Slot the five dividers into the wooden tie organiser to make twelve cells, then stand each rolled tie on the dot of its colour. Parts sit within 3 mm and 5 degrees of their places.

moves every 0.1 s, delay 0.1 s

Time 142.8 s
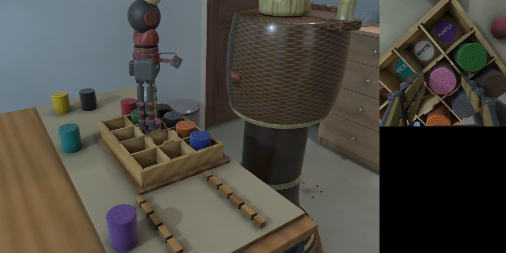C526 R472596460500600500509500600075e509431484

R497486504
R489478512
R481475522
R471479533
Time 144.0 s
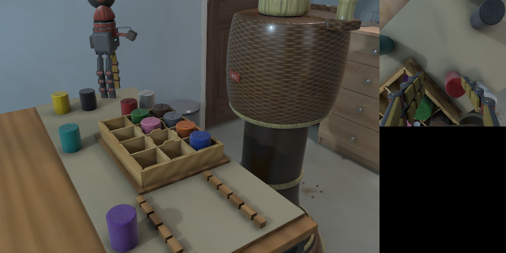C526 R436586496500600499509501600075e496430508

R460501542
R461501542
R462502541
R465503537
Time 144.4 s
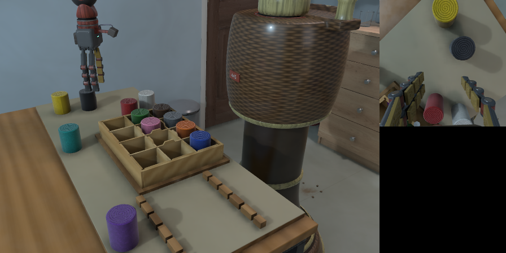C526 R419587513500600499509500600075e488437518

R470506532
R480507521
R491507511
R497503503
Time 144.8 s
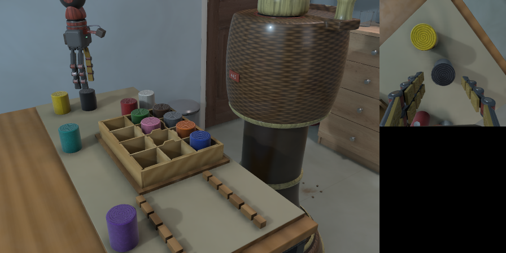C526 R407591525501600500509500600075e481445526

hold
hold
R502498500
hold
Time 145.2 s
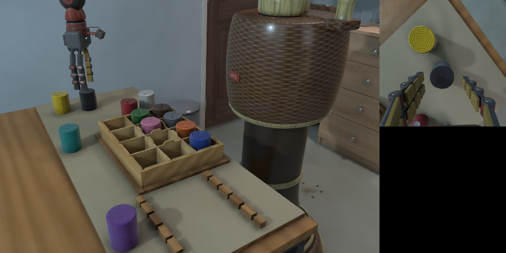C526 R406591525500600500509500600075e480446526

hold
R502498499
R502498498
hold
hold
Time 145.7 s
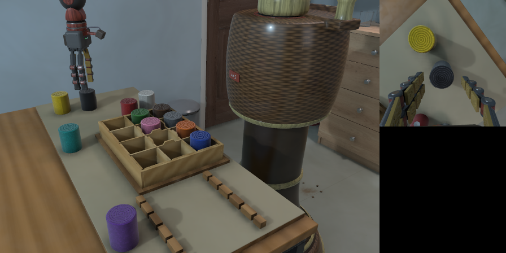C526 R407591525500600500509500600075e481446526

hold
R501504499
R501510499
R502514499
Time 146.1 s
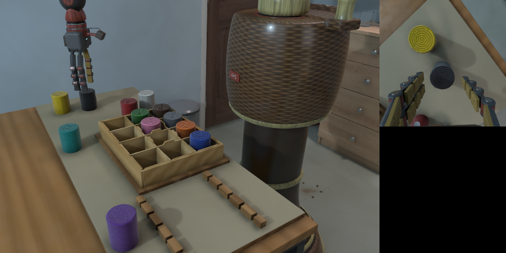C526 R406593525500600500509500600075e480447526

R501512500
R502507500
hold
hold
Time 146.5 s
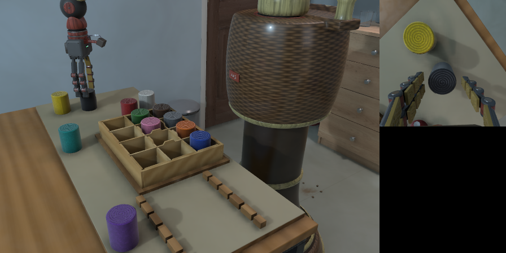C526 R407598525500600500509500600075e479451526

hold
R501498499500500500476
hold
hold
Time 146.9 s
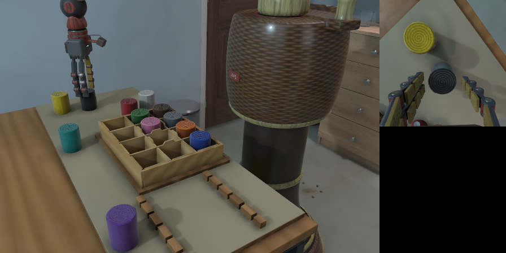C526 R407598525500600500509500600075e479451526

hold
hold
hold
hold
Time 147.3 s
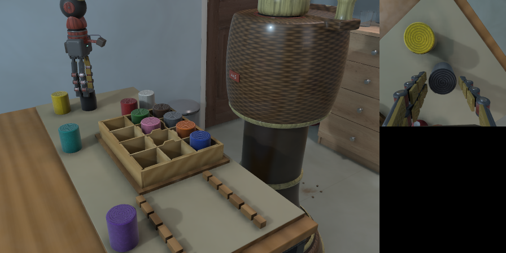C526 R406598525500600500509500600060e479451526

hold
hold
hold
R501497500500500501495
R501492500
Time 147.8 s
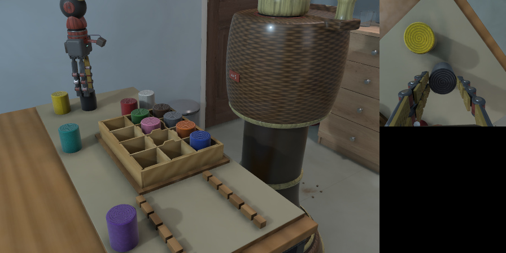C526 R406598525500600500509500600055e479451526

R502484499
R506472495
R512462489
R520459478
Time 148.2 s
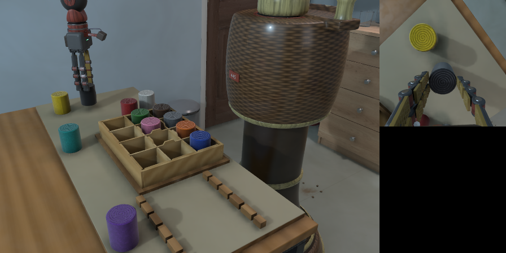C526 R408590524499600500509500600055e481446526

R529465468500500499500
R536475461
R538482458
R539489457
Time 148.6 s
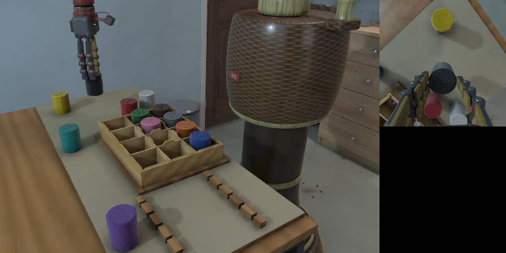C526 R420577511499600500509500600055e490431519

R539493457
R540495457
R540496457
R540497456
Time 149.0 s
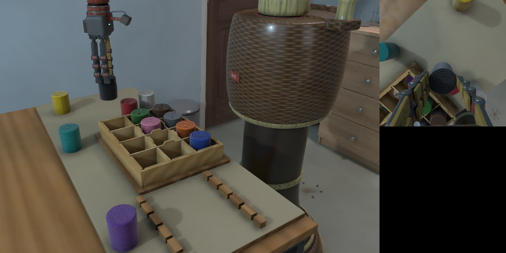C526 R436575493499600500509500600055e499423510

R540497456
R540497457
R539497458
R540497458
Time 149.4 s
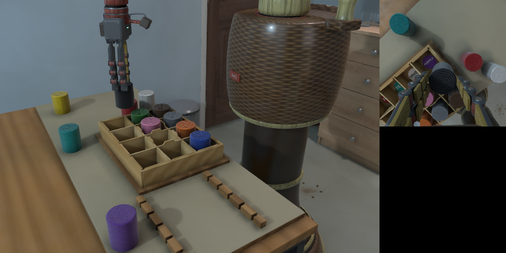C526 R453574475499600501509500600054e508419500

R539496457
R539497457
R539499458
R536501462
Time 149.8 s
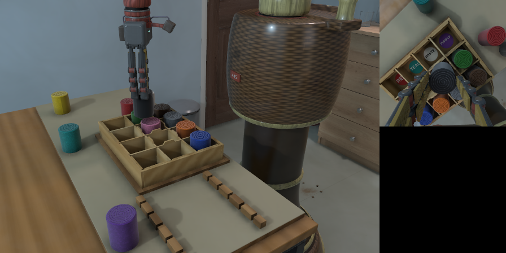C526 R470574457499600501509499600054e517416489

R531503467
R521505478
R512506488
R505504496
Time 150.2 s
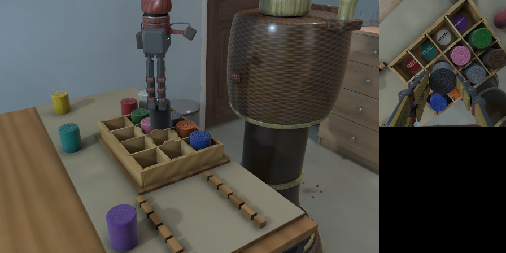C526 R481576445499600500509500600054e523416481

hold
hold
hold
hold
hold
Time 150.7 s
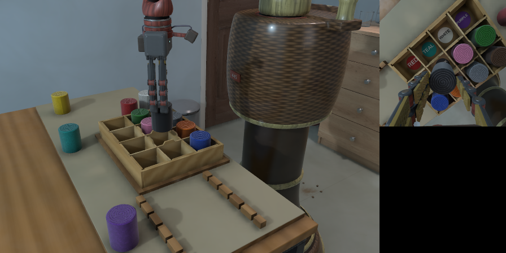C526 R482577444500600500509500600054e523417480

hold
R499499502
hold
R500498502
hold
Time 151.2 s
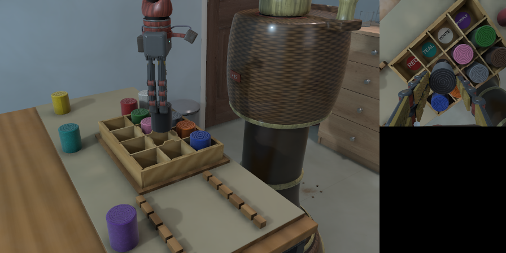C526 R482577444500600500509500600054e523417480

hold
R501502501
R501508501
R501517501
R501524501
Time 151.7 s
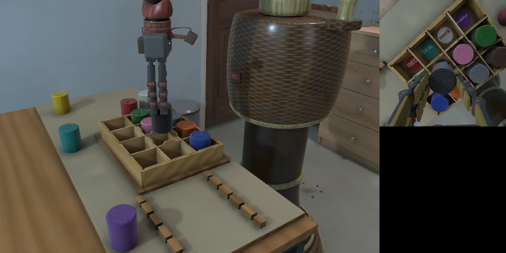C526 R482578444500600500509500600054e522418480

R501529501
R501529502
R501524502
R500517501
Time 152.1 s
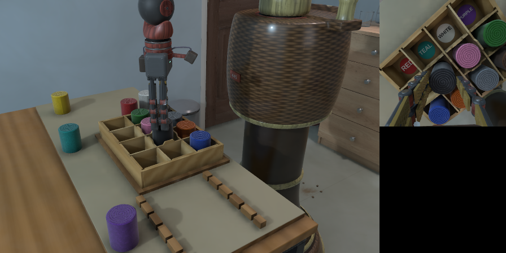C526 R482590444500600500509500600054e517427475

R501510501
R501505501
R500501501
hold
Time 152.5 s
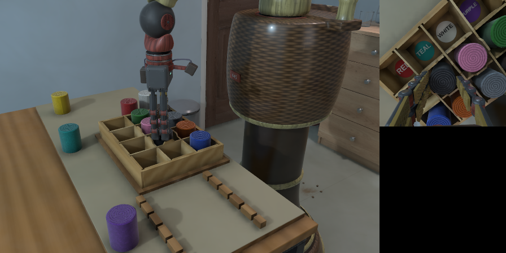C526 R482596444500600500509500600055e515431474

hold
R501500502500500501520
hold
hold
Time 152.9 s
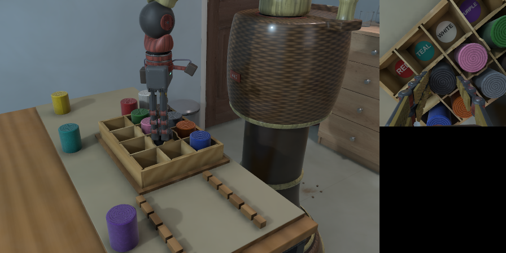C526 R482596444500600500509500600055e515431473

hold
hold
hold
R501497501
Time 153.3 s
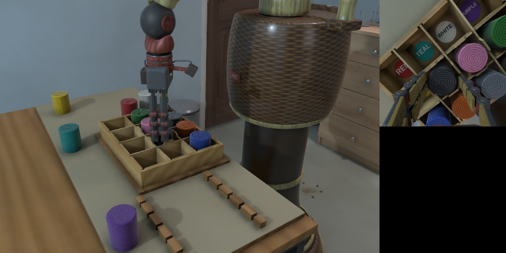C526 R482597444499600500509500600069e515432473

hold
R500498501
hold
hold
hold
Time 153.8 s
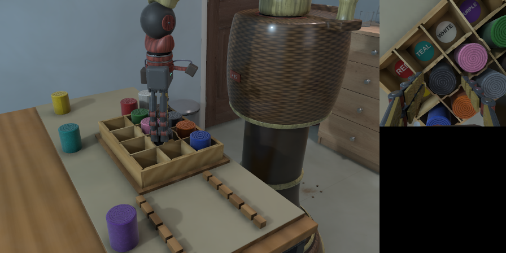C526 R482597444499600500509500600075e515432473

R500493502
R498486504
R490478509
R481475516
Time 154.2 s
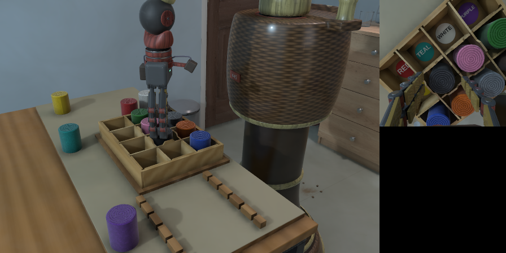C526 R481593445499600500509500600075e516430475

R470478525
R462485532
R457492535
R456496535
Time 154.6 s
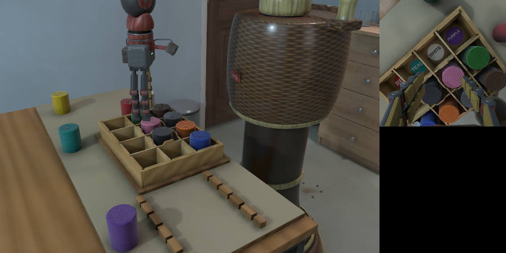C526 R467586455499600500509500600075e512425483

R457499534
R458499534
R458499535
R457499536
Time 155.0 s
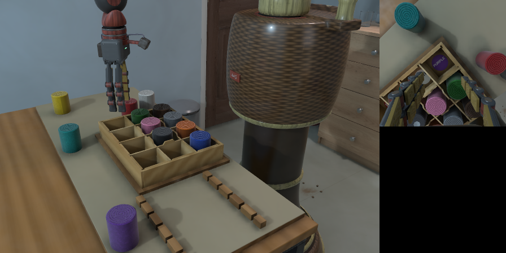C526 R449586469500600500509500600075e503428492

R457500536
R457500535
R457500535
R457499535
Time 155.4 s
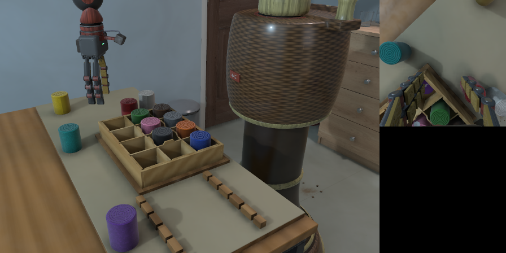C526 R430586483500600500509500600075e493433501

R458499534
R458499534
R458500534
R457500534
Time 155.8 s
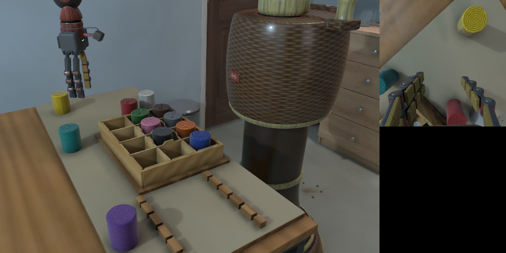C526 R411587497500600500509500600075e485441510

R458500534
R459501533
R463503530
R469505526
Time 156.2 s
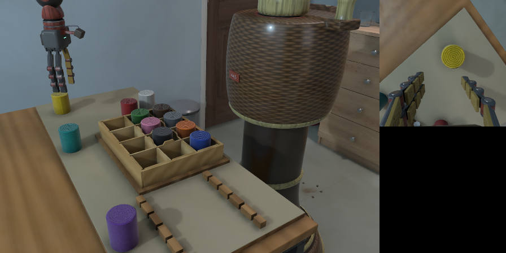C526 R392588511500600500509500600075e477451518

R480506517
R490506508
R497503502
hold
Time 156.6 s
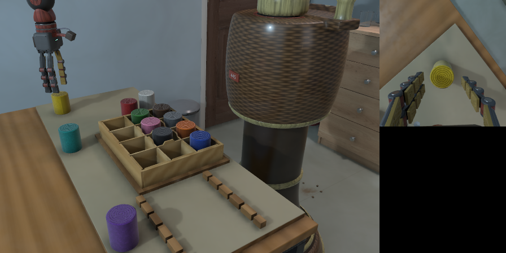C526 R384591518500600500509500600075e472461522

R502498500500500500500
hold
hold
R501498499
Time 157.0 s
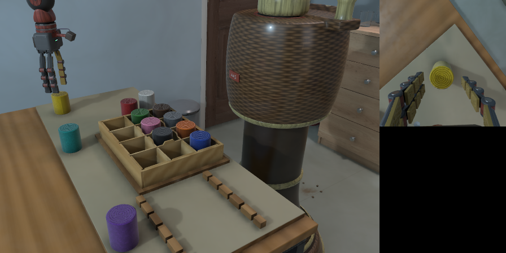C526 R384591518500600500509500600075e472462522

hold
R502497498
R502497497
R502497498
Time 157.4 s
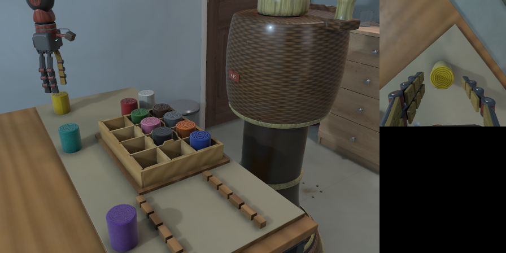C526 R384591517500600500509500600075e472462522

hold
hold
R502504500
R502510499
R502514499
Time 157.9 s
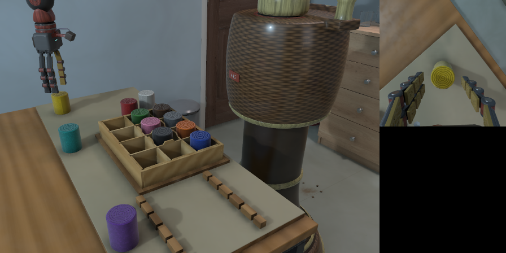C526 R384592517500600500509500600075e472462522

R501512499
R502507500
hold
hold
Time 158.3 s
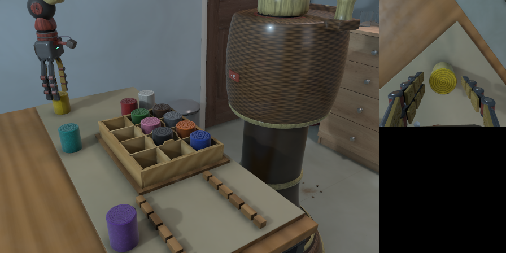C526 R384598517500600500509500600075e471466522

hold
hold
hold
R501499500
hold
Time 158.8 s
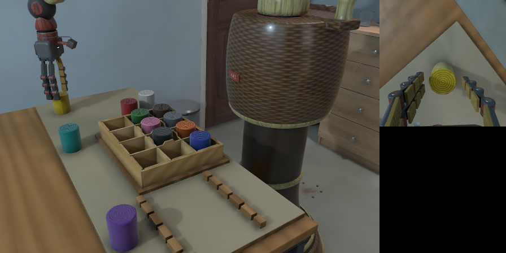C526 R384597517500600500509500600075e471466522

hold
hold
R502498500500500500476
hold
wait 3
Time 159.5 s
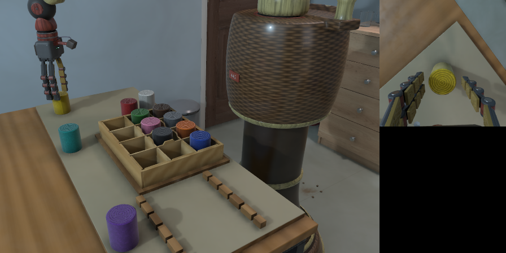C526 R384598517500600500509500600075e471467522

hold
hold
hold
hold
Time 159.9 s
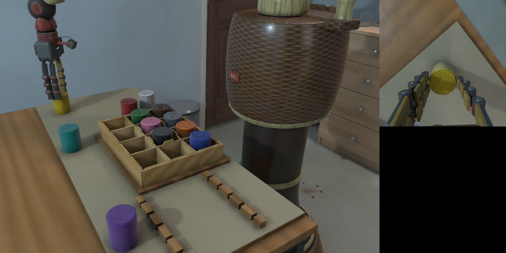C526 R384598517500600500509500600055e471467522

hold
R502495499500500500495
R502489499
R504479497
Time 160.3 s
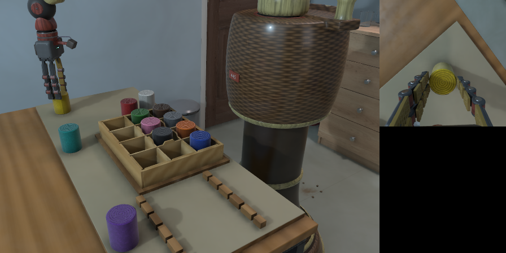C526 R384597517500600500509500600055e471466522

R507467495
R515461488
R525461479
R535468471
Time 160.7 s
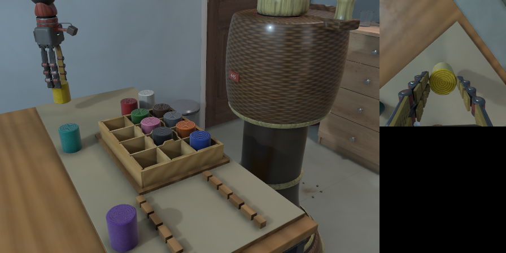C526 R388584514499600500509500600055e474455521

R539476466
R542485464
R542491464
R542494464
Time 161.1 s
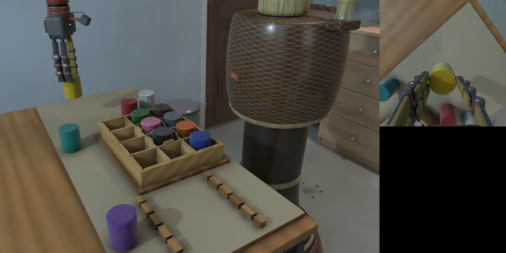C526 R405576500499600500509500600054e483439514

R543495464
R544496464
R544496464
R543497464
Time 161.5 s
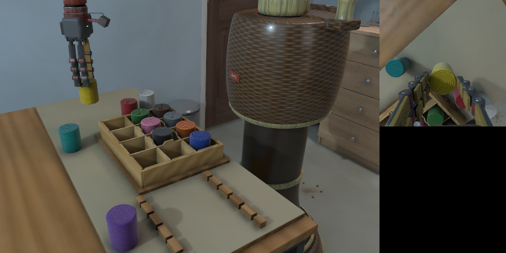C526 R423575486499600500509500600054e492430506

R543497464
R543497464
R542497464
R542497464
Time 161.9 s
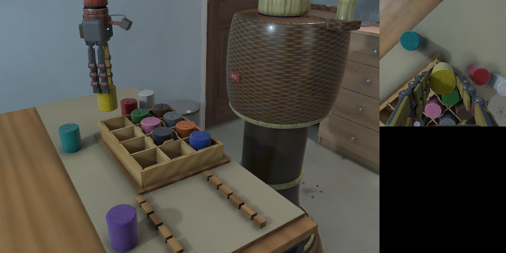C526 R441574470499600500509500600054e502423497

R543497465
R543497465
R542497465
R542497465
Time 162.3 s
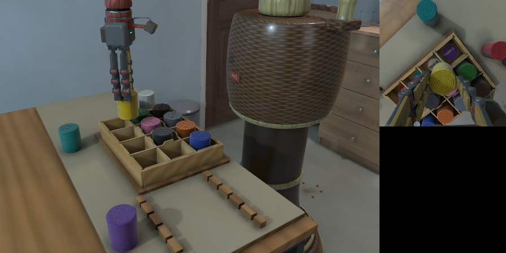C526 R459574455499600500509500600054e511419489

R542497465
R542497466
R542498466
R540500467
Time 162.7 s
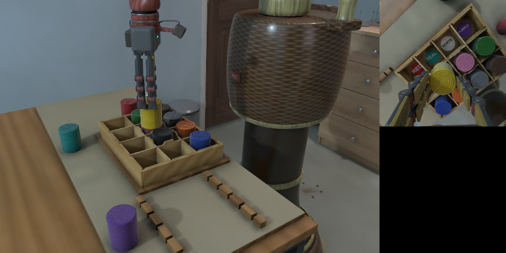C526 R477573441499600500509500600054e521417480

R536502470
R527504478499500500500
R516506487
R507505495
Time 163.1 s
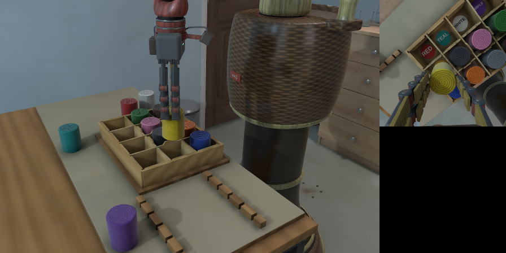C526 R491575429499600500509500600054e528417473

R502501499
Re500507500
hold
hold
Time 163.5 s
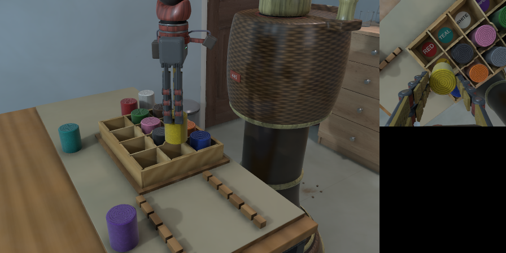C526 R492576428499600500509500600054e529418472

hold
hold
hold
R499499503
hold
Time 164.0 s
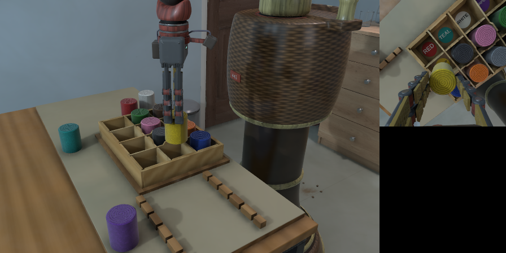C526 R492576428499600500509500600054e529418472

hold
hold
R500502501
R500507501
R500516501
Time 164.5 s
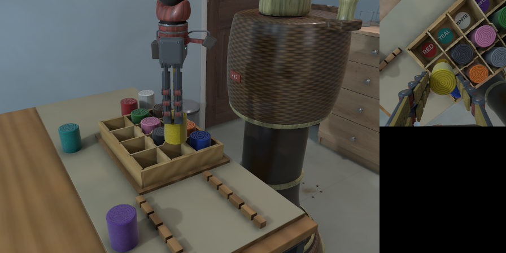C526 R492577429499600500509500600054e529419472

R500523501
R501529502
R501529501
R501524501
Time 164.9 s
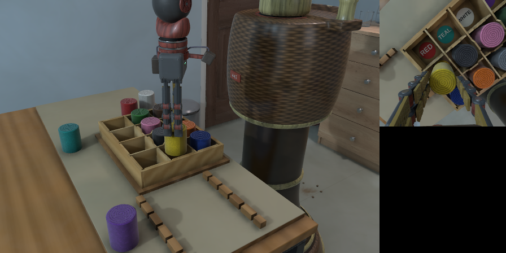C526 R491587429500600500509500600054e525426468

R501518502
R501510502
R501505502
R501501501
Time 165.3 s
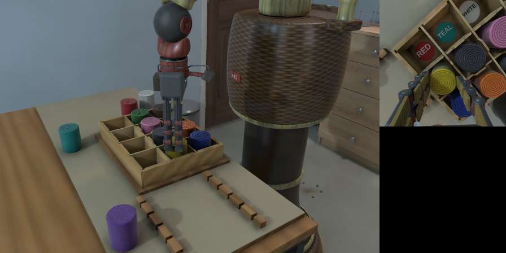C526 R492596429499600500509500600054e522432465

hold
hold
R500499501500500500520
hold
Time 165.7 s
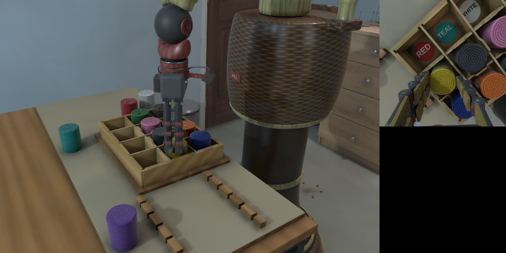C526 R492596429499600500509500600054e522433465

hold
hold
hold
hold
